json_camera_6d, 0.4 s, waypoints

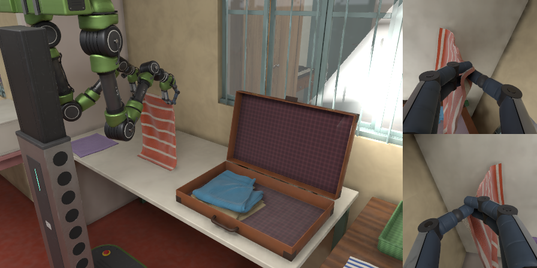R -148 -168 1769, 21 79 57, -74 51 -44, 0, tips 0 -3 140, 12 0 142, -12 9 146. L -349 -233 1931, 21 79 57, 48 -59 65, 0, tips 0 4 141, 12 -5 144, -12 -8 144. Base. Camera 1699, -2 -92 -39
{"right": {"position": [-0.148, -0.168, 1.769], "rotation": [0.639, 0.332, -0.693, -0.741, 0.509, -0.439], "gripper": 0.000, "thumb": [0.000, -0.003, 0.140], "index": [0.012, 0.000, 0.142], "middle": [-0.012, 0.009, 0.146]}, "left": {"position": [-0.349, -0.233, 1.931], "rotation": [-0.854, -0.137, 0.502, 0.477, -0.591, 0.650], "gripper": 0.000, "thumb": [0.000, 0.004, 0.141], "index": [0.012, -0.005, 0.144], "middle": [-0.012, -0.008, 0.144]}, "base": [0.000, 0.000, 0.000]}

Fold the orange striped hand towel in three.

{"right": {"position": [-0.127, -0.149, 1.799], "rotation": [0.639, 0.324, -0.698, -0.743, 0.495, -0.451], "gripper": 0.000, "thumb": [0.000, 0.016, 0.127], "index": [0.012, -0.013, 0.135], "middle": [-0.012, -0.014, 0.134]}, "left": {"position": [-0.328, -0.213, 1.960], "rotation": [-0.854, -0.140, 0.500, 0.481, -0.576, 0.661], "gripper": 0.000, "thumb": [0.000, -0.017, 0.127], "index": [0.012, 0.012, 0.134], "middle": [-0.012, 0.012, 0.135]}, "base": [0.000, 0.000, 0.000]}
